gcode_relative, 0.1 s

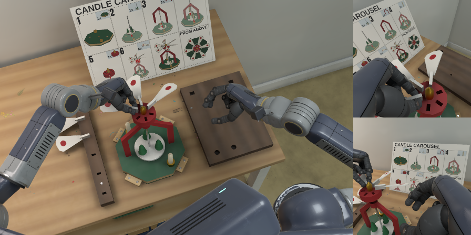R 430 -162 266, 10 67 -74, 99 0 14, 29, tips 15 25 124, 24 69 125, 6 69 125, -10 40 66, -21 39 59. L 529 25 230, -33 -41 -85, -85 52 7, 0, tips 16 -37 125, 16 -54 126, 7 -44 68, -10 -42 60, -22 -41 54. Base. Camera -37 88 1307, 42 -14 -90, -32 -95 -1

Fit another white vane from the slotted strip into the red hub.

T1 G91 G1 X0.0 Y0.0 Z0.0 A0.0 B0.0 C0.0 S29.7
T2 G91 G1 X1.1 Y-1.2 Z-0.2 A0.0 B-0.1 C-3.5 S0.0
